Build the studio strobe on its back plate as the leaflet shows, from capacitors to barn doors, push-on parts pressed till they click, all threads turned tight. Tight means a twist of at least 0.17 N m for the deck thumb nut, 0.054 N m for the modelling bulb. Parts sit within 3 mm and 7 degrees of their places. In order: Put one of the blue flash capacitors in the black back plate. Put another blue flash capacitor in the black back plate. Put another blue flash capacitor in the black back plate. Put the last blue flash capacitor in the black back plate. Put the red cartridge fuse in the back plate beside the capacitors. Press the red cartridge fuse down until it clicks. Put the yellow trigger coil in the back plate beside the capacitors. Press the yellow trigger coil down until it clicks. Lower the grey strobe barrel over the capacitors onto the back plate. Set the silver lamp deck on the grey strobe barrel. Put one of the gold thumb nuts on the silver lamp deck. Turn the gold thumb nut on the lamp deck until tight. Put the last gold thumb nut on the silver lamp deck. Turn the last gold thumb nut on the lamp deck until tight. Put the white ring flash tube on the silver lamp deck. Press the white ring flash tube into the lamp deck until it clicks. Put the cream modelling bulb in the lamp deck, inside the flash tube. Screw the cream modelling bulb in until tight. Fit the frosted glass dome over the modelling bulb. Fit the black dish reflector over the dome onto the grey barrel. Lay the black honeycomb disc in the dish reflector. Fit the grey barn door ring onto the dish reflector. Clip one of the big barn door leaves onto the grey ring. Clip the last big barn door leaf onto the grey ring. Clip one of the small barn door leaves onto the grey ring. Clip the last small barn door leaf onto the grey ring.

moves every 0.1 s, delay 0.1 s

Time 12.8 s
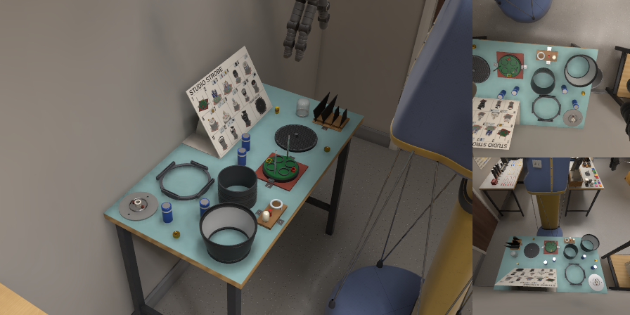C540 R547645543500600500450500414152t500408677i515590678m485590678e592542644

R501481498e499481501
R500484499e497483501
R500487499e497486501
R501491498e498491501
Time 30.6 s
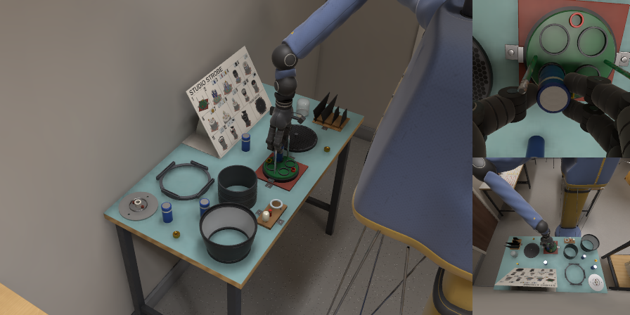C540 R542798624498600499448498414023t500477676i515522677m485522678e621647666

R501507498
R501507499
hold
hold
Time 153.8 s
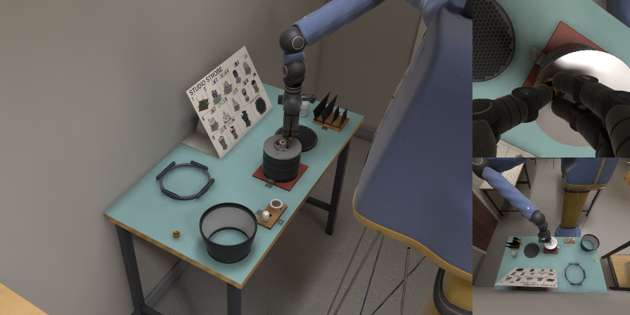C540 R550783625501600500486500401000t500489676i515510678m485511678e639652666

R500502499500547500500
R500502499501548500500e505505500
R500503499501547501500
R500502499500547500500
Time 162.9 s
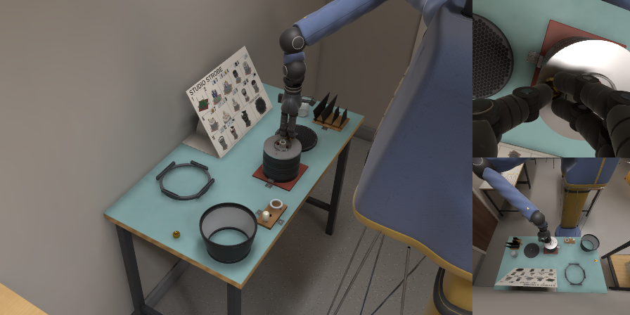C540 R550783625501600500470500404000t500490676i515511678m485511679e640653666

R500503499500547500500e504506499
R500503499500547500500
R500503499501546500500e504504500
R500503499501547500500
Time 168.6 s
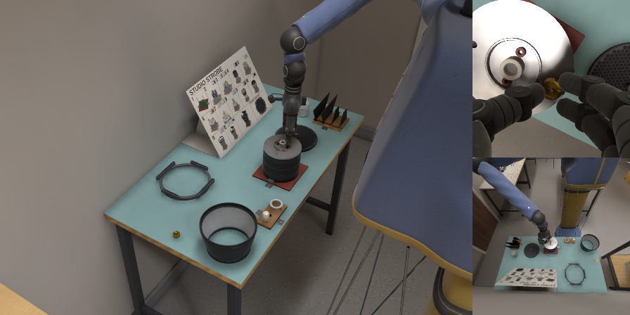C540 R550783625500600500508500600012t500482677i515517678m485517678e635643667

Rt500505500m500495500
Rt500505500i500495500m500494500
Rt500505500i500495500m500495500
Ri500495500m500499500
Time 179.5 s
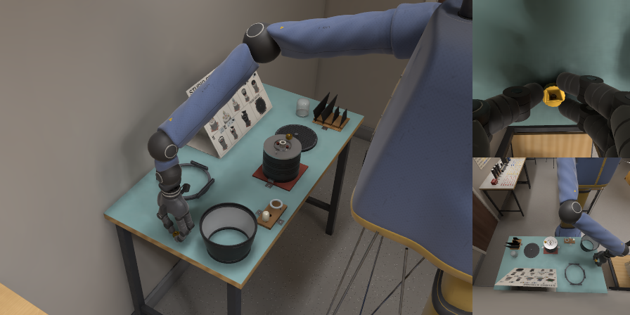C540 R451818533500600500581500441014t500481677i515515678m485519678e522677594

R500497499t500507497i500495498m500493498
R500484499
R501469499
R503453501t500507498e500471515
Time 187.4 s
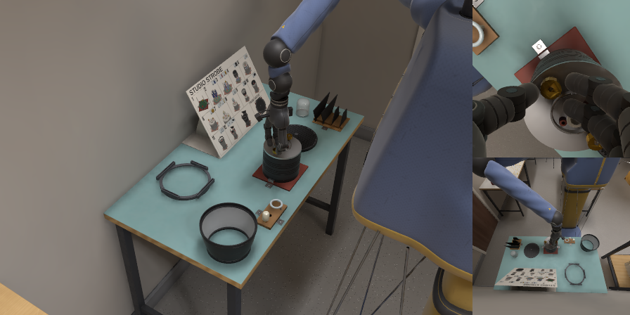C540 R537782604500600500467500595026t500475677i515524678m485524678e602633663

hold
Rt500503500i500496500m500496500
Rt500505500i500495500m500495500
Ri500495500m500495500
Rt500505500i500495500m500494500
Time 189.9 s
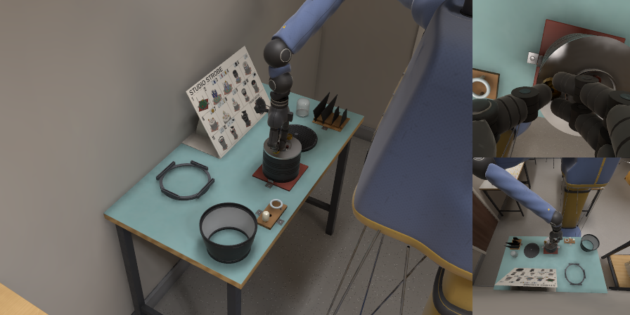C540 R537782604500600499546501589000t500489676i515511678m485510678e606637664

R500502499500547500500
R500502499500548500500
R500502499500548500500e505509500
R500502499500547499500
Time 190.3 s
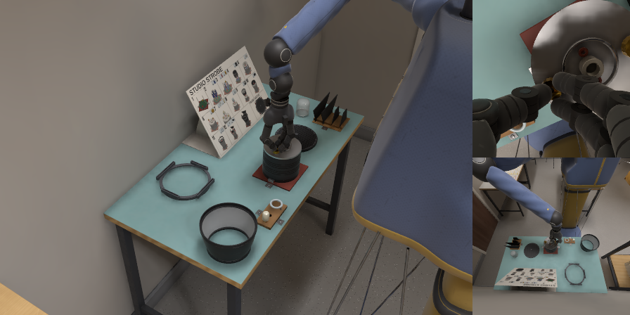C540 R537782603499600499593501537000t500489676i515511678m485510679e609642664

R500502499500547499500
R501502499501548500500e507510501
R501502499501548500500
R501502499500547500500e506509500
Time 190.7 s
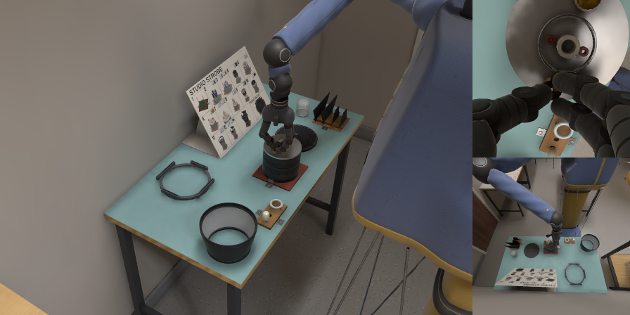C540 R537782603500600500594500466000t500489676i515511678m485511679e610644664

R501502500500547500500
R501502500500547500500
R501502500500548500500e504508499
R501502500500548500500
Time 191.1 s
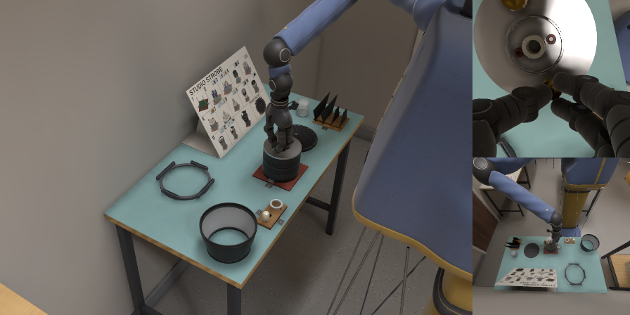C540 R537782603500600500549500413000t500489676i515511678m485511679e612648665

R501502500500547499500
R501502500500548499500e505509500
R501502499501547500500
R501502499501547500500e504507500
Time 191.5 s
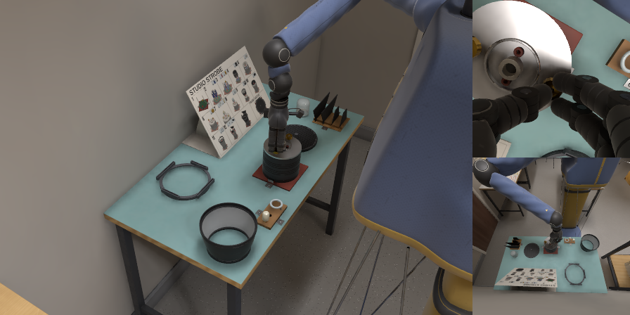C540 R537782603500600500479500402000t500489676i515511678m485511679e613650664

R501502500500548500500
R501502500500547500500
R502502500500548500500e506506500
R501502499500547500500
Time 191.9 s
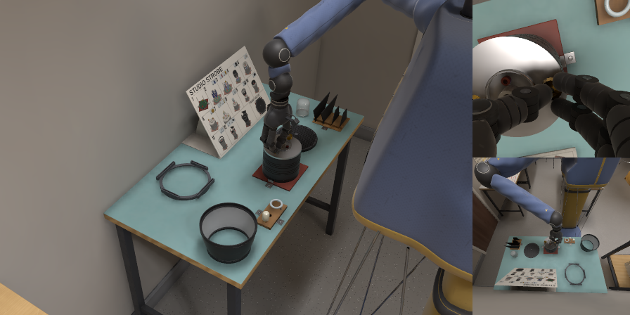C540 R537782603500600500420500440000t500489676i515511678m485511679e615654664

R501502499500547499500
R501502499500548499500
R501502499500547500500e506506500
R502502499501547500500
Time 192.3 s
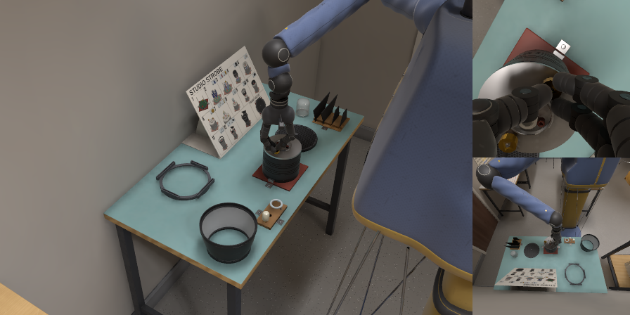C540 R537782603500600500400500508000t500489676i515511678m485511679e616656664

R502502499501547500500
R501502499500534500500
hold
R501502499500503500500
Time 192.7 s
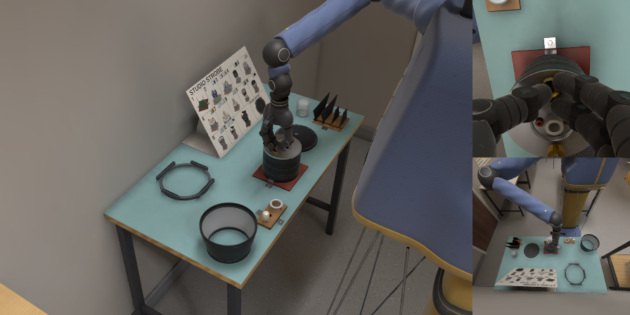C540 R537783603500600500424500565000t500489676i515511678m485511679e618658664

hold
hold
R501500499t500507496i500494497m500492496
R502497499t500500499i500499499m500498498e500496500
R502496499500486500500t500494500i500505500m500504499
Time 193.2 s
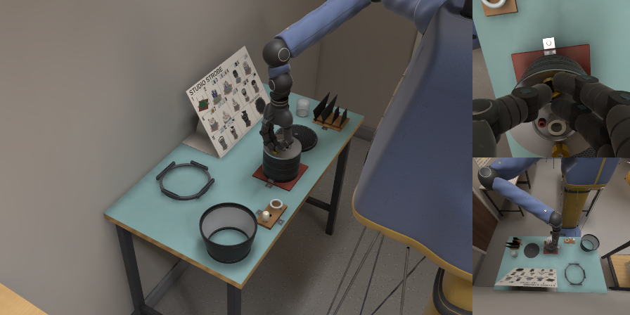C540 R537783603500600500426500567000t500489676i515511678m485511679e618659664

R501496499500466500500t500492501i500506500m500506499
R501497499500455500500i500506500m500507500e498494500
R501498499501453500500i500503501m500504501
R500499499500454500500i500501500
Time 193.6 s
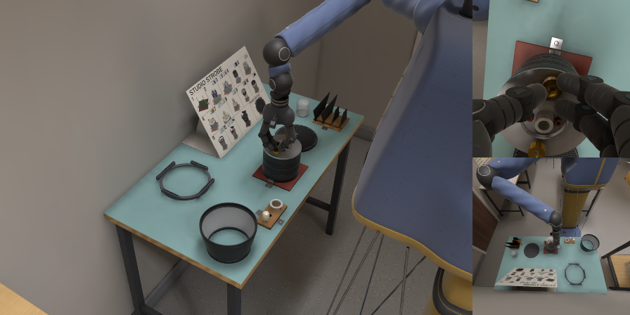C540 R537782603500600500404500530010t500483676i515516678m485515677e617656664

R500499499500454500500e498495500
R500499499500453500500
R500498499500453500500
R501499498500452500500e499493501
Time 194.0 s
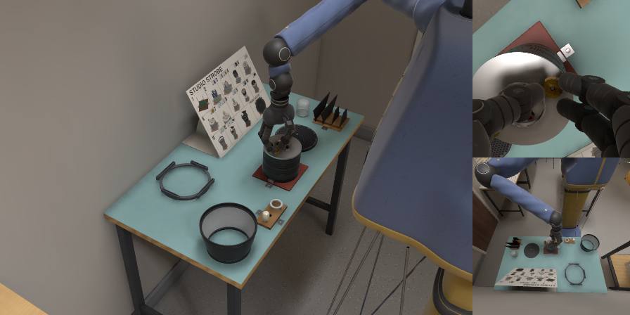C540 R537782604500600500409500460013t500482676i515517678m485517678e616654664

R500499498500452500500
R499498499500453500500
R500499499500453500500e499496500
R500499499500453500500
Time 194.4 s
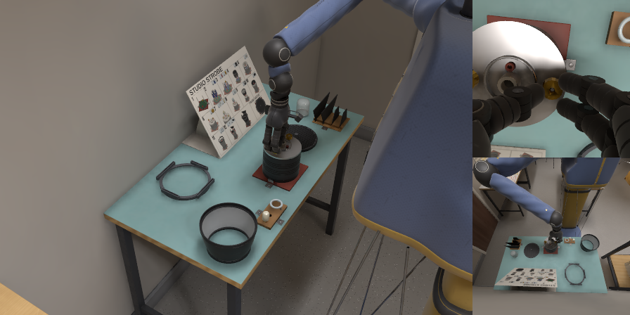C540 R537782604500600500459500409013t500482676i515517678m485517678e614651664

R500499499500454500500e498492501
R500499499500453501500
R500498498500453501500
R501498498501453500500e497494500
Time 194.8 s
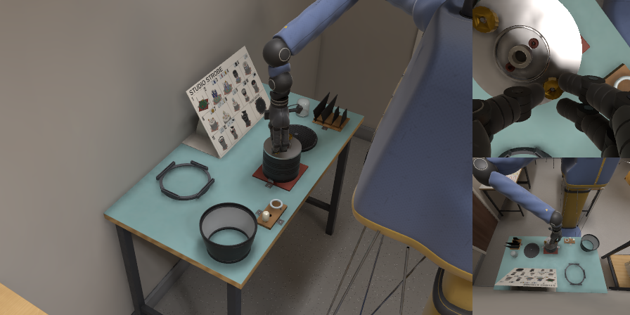C540 R537782604500600500530500405013t500482676i515517678m485517678e613648665

R500498499501453500500
R500499498500453500500
R500499498500453500500e498494500
R500499498500453500500
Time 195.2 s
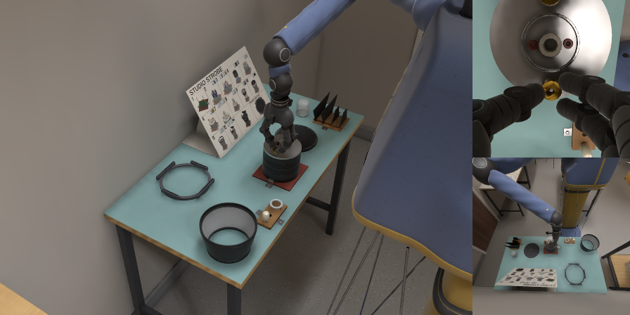C540 R537782604500600500581500442013t500482676i515517678m485517678e611646664

R500498498500453500500e498494500
R501499498500453500500
R501499499500452500500e498492500
R500498499500453500500
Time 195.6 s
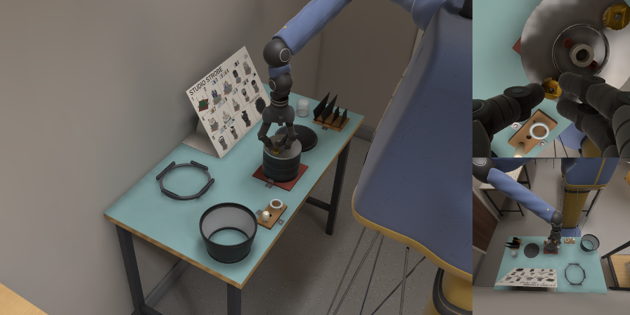C540 R537782603500600500598500519013t500482676i515517678m485517678e609643664

R500498498500453500500
R501499498500453500500e499493501
R501499499500453500500
R500498499500453500500e497492500
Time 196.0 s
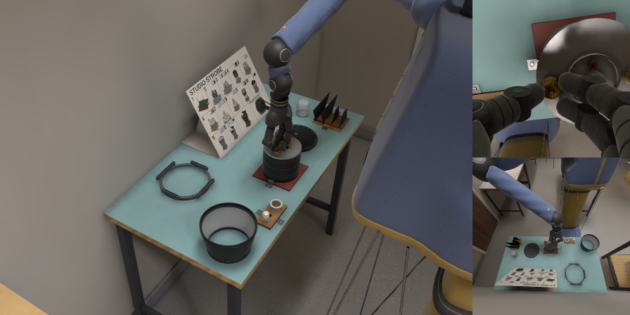C540 R537782603500600500567500574013t500482676i515517678m485517678e607639664

R500498498500453500500
R500498498500453500500e496491500
R501499499500453500500
R500499499500464500500
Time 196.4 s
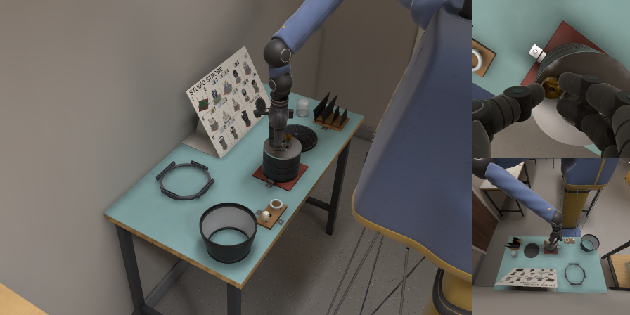C540 R537782603500600500491500600013t500482676i515517678m485517678e604635663

R501499498500483500500
hold
hold
R500499499
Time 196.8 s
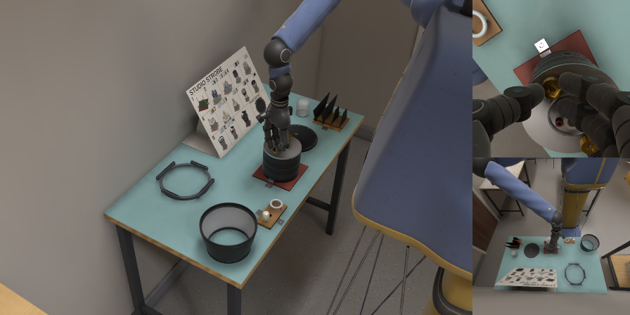C540 R537782603500600500459500591013t500482676i515517678m485517678e603634663

Rt500505500i500496500m500494499
hold
Ri500496500m500495500
Rt500505500i500496500m500496500
Rt500504500i500496500m500496500
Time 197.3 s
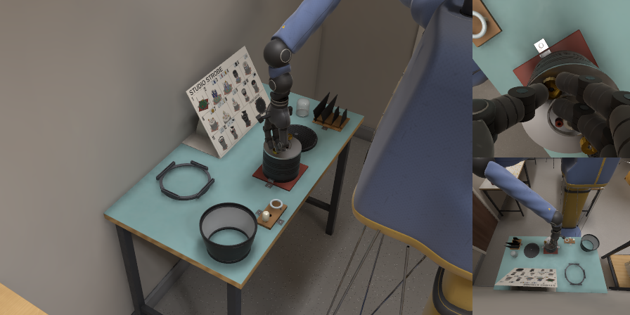C540 R537782603500600500460500591004t500486676i515513678m485512678e603634663

Rt500504500i500496500m500495500
R501500499t500503500i500495500m500500499
R501502499t500502499i500498499m500498499
R501503498500512500500t500507496i500495497m500495497
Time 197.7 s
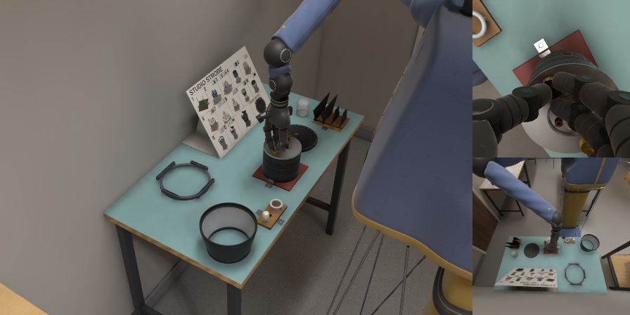C540 R537782604500600500460500591000t500489677i515511679m485510678e603634663

R501503499500531500500t500511495i500492496m500491497e504508500
R500503499500544500500i500491496m500490496
R500503499500548499500
R500503499500549500500e507512501
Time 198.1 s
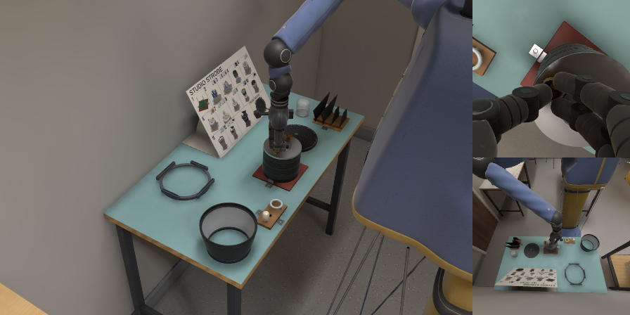C540 R537782603500600500498500600000t500490676i515511678m485511678e605636664

R501503499501549500500
R501503499501549500500
R501503499500549500500e508511501
R501503500500548500500
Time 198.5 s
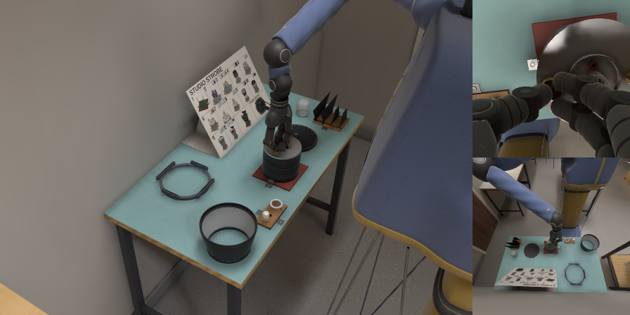C540 R537783603500600500567500574000t500490676i515511678m485511678e608640664

R501503500501548500500
R501503500501548499500e504509501
R501503500500546499500
R501503500500546499500
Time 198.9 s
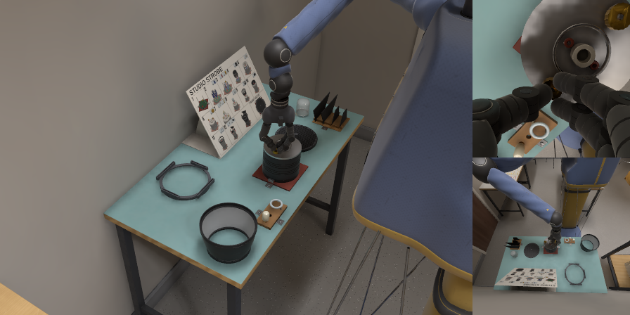C540 R537783603499600500600501502000t500490676i515511678m485511678e610643664

R501503500501547499500e504508501
R501503500501547500500
R501503500501547500500
R501503500500547499500e503507500
